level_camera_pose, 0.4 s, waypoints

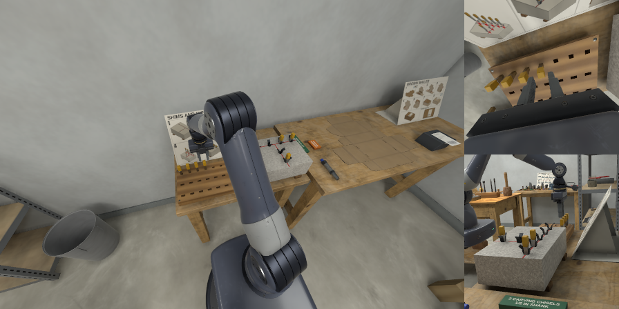R -147 603 530, -1 100 0, 96 1 27, 28. Base. Camera 699, 0 74 68, 100 0 0
R463651383499600500596501527028 B500500500

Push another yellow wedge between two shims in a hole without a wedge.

R463658383499600500596501527028
